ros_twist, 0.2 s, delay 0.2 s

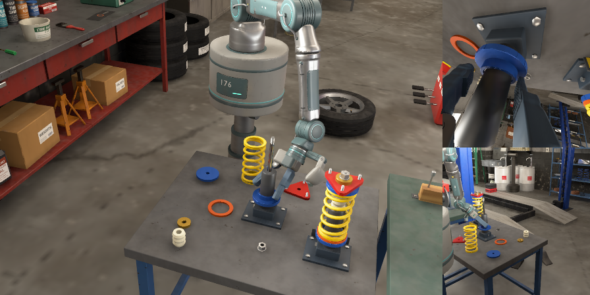R 564 382 109, 67 -16 -73, 23 97 -1, 74. Base. Camera 1631 729 972, -76 -39 -53, -48 88 3

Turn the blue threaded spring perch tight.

twist: {linear: {x: -0.046, y: -0.001, z: -0.002}, angular: {x: 0.03, y: 0.01, z: 1.30}}
gripper: {position: 0.074}
cmd_vel: {linear: {x: 0.000, y: 0.000}, angular: {z: 0.00}}
